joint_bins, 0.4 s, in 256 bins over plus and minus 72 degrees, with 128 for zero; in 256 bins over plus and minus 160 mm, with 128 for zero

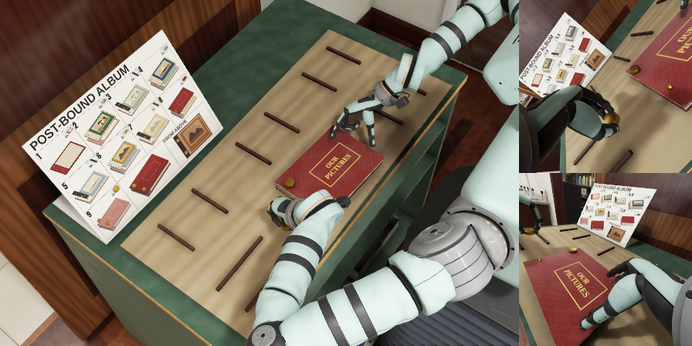R joints 60 65 -81 121 45 -29 93, 412 -84 70, -19 54 -82, 94 33 0, 57, tips 13 -8 104, 12 86 104, 6 36 62. L joints 47 71 -63 137 53 -85 102, 400 203 85, 3 0 -100, -99 12 -3, 16, tips 13 -24 104, 21 -53 105, 5 -51 105. Torso joints 271. Base. Camera -5 711 1226, 38 -42 -82, -80 -60 -6

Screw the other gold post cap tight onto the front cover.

126 127 128 126 126 129 127 179 128 128 128 128 128 128 128 128 128 137 100 120 131 136 93 150 3 128 128 128 128 128 128 128 128 128 128 128 128 128
